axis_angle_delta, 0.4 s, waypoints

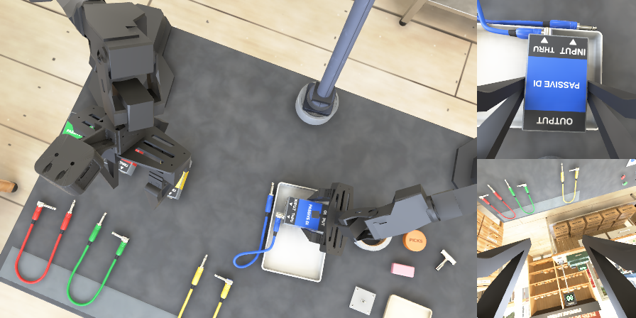R 338 -261 417, 62 0 -78, 22 96 18, 66. L 275 43 35, 1 -45 -89, -100 -4 1, 66. Camera 346 -112 930, -17 -4 -98, -26 97 0

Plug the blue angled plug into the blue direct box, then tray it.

left position: 0.7 2.5 8.1; rotation: -0.43 -0.07 0.90 1.9
